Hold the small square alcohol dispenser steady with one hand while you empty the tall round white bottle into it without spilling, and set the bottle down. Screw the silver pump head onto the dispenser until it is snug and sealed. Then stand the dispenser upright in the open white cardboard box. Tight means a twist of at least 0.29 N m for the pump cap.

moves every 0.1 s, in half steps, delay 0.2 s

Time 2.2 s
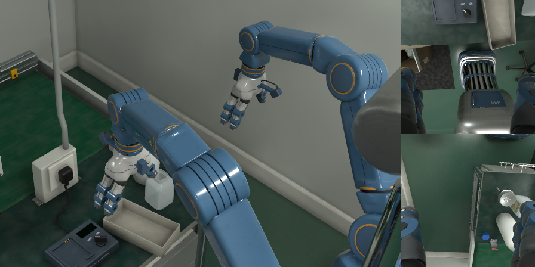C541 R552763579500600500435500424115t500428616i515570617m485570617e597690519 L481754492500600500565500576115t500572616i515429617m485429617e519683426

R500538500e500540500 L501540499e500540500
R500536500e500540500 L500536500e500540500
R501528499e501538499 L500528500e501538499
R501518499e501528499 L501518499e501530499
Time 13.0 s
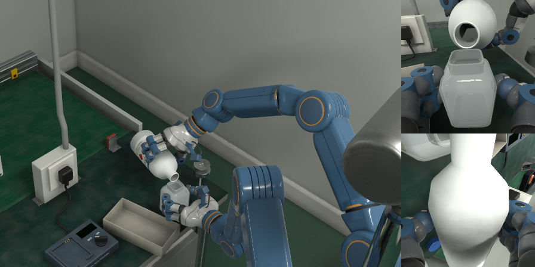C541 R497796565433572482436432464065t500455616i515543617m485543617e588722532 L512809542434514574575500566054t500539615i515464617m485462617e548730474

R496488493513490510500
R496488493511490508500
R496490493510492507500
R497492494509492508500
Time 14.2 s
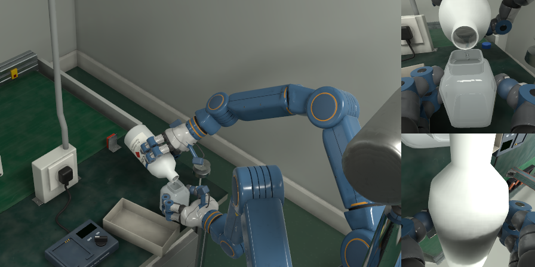C541 R495791562425564483455432442065t500455616i515543617m485543617e594722534 L512809542434514574575500566054t500539615i515464617m485462617e548729474

R500492494506494506500
R499492493506494506500
R499494493507494507500
R500494494507494507500
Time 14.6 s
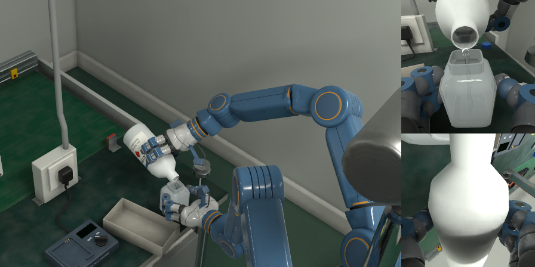C541 R495790561423561483461433437065t500455616i515543617m485543617e596722535 L512809542434514574575500566054t500539615i515464617m485462617e548729474

R501494496504494507500
R500492494504494507500
R501492493507494507500
R500492492509492508500
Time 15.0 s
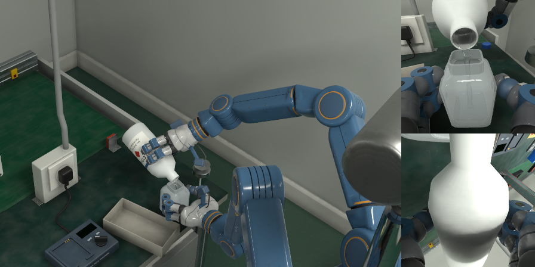C541 R495789560420558482467434432065t500455616i515543617m485543617e599723536 L512809542434514574575500566054t500539615i515464617m485462617e548729474

R501492493507492510500
R503492491509492511500
R503490491509490511500
R503490489509490514500
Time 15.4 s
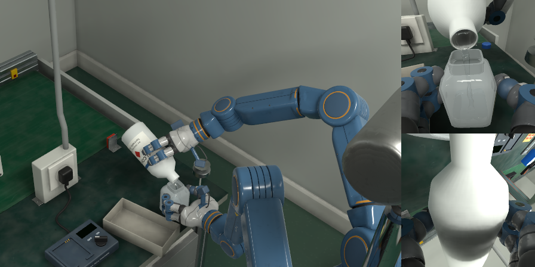C541 R495787558418554481476436427065t500455616i515543617m485543617e601724537 L512809542434514574575500566054t500539615i515464617m485462617e548729474

R503490489509490514500
R506490489510488515500e517514508
R504488487511486517500e520520511
R506488486510484518500e527534518
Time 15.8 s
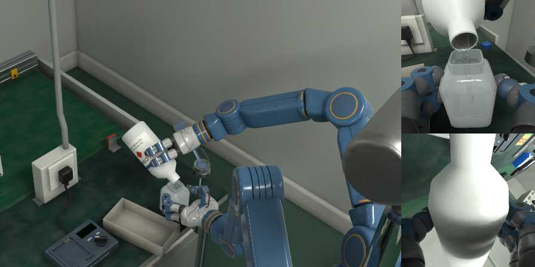C541 R496785556414547478488440421065t500455616i515543617m485543617e606727539 L512809542434514574575500566054t500539615i515464617m485462617e548729474

R508490486511484520500e533542521
R510490487511486520500e534548520
R510490487511490520500e535550518
R511490489511494520500e538550515
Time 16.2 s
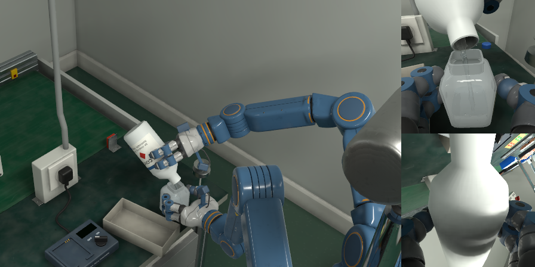C541 R497783553411535471507448415065t500455616i515543617m485543617e614736544 L512809542434514574575500566054t500539615i515464617m485462617e548730474

R511490491511498520500e538550513
R513492493513502518500e541552510
R513492493513502518500e541552507
R513494493511502517500e531550505
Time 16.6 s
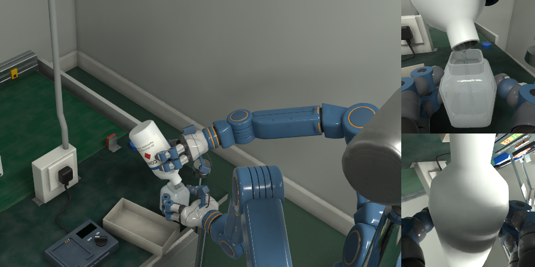C541 R500781551407525472516458411065t500455616i515543617m485543617e622747546 L512809542434514574575500566054t500539615i515464617m485462617e548730474

R510496493509502514500e524550504
R508496494507502513500e521540501
R507496496506502511500e517532500
R506496497504502507500e511530500
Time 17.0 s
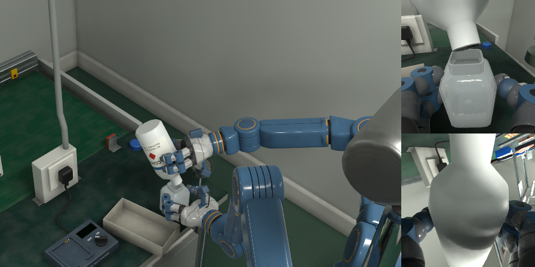C541 R502780550404516475518467408065t500455616i515543617m485543617e628757547 L512809542434514574575500566054t500539615i515464617m485462617e548730474

hold
R501500499501500501500
hold
hold
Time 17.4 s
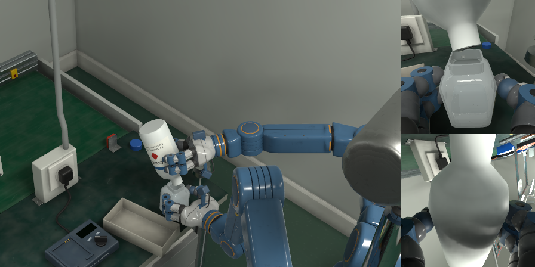C541 R503779549404513476519469407065t500455616i515543617m485543617e630761547 L512809542434514574575500566054t500539615i515464617m485462617e548730474

hold
hold
hold
R500500500 Lt500480494m503519494
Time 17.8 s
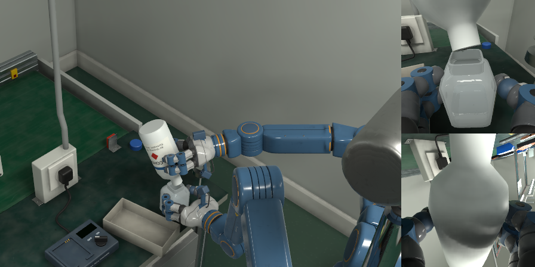C541 R503779549404513476519470407065t500455616i515543617m485543617e630761547 L512809542434514574575500566054t500539615i515464617m485462617e548730474

hold
hold
R500500497
hold
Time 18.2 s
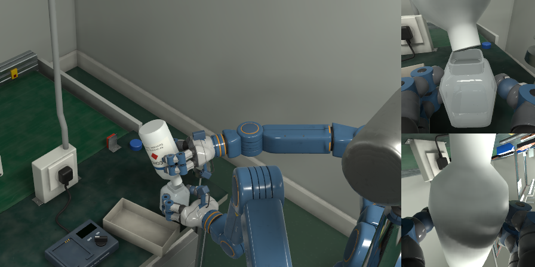C541 R503780549404513476519470407065t500455616i515543617m485543617e630761547 L512810542434514574575500566054t500539615i515464617m485462617e548730474

Li500484501
hold
Li500483500
Lt500483495i500483498m503522493
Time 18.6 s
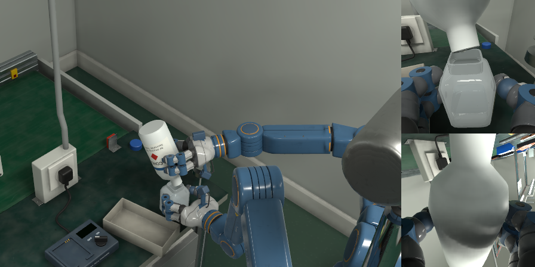C541 R503780549404513476519470407065t500455616i515543617m485543617e630761547 L512809542434514574575500566057t500537615i515455618m484460617e548730474

Lt500484495i500487498
Li500493499
Lm504523493
hold
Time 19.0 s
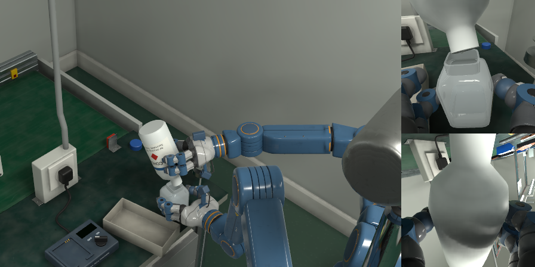C541 R503780549404513476519470407065t500455616i515543617m485543617e630761547 L512809542434514574575500566064t500536615i515440617m484459617e548729474

hold
hold
R494502503494500492500
R489504509487498482500e476462502
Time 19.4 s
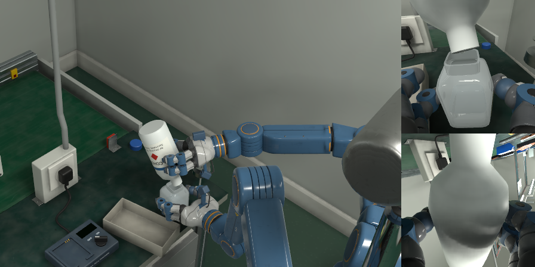C541 R503780549404513476519470407065t500455616i515543617m485543617e630761547 L512809542434514574575500566064t500536615i515440617m484459617e548729474

R485504510481498476500e465458502
R482508513479498470500e456448499
R480512517476504465500e448430493
R480514520474514461500e446420486
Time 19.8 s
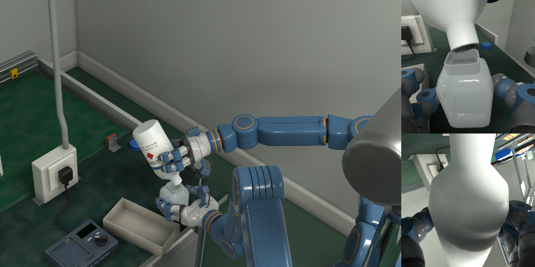C541 R499781551408526472514455412065t500455616i515543617m485543617e623752547 L512809542434514574575500566064t500536615i515440617m484459617e548729474

R486516523474522461500e448420479
R489518526476526462500e449426475
R494518525474528463500e448436473
R497518525473530465500e450446473
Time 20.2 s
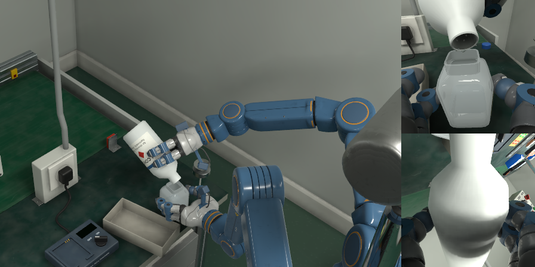C541 R496785556414545476490439421065t500455616i515543617m485543617e614739545 L512809542434514574575500566064t500536615i515440617m484459617e548729474

R503520525472530466500e452458475
R506522523469528469500e453472479
R507520521466528472500
R506518520464528473500
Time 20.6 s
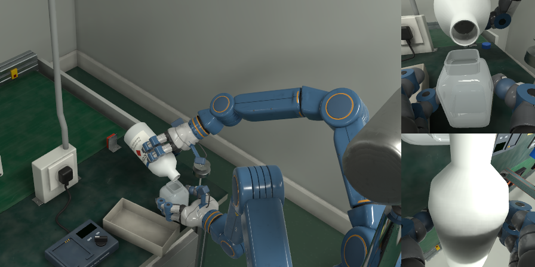C541 R496789561423562482458431441065t500455616i515543617m485543617e603728539 L512809542434514574575500566064t500536615i515440617m484459617e548729474

R503512517462528479500 L500500500499500501500
R499506516459526485500
R497500514456526490500 L500502500499500501500
R494494514455526495500
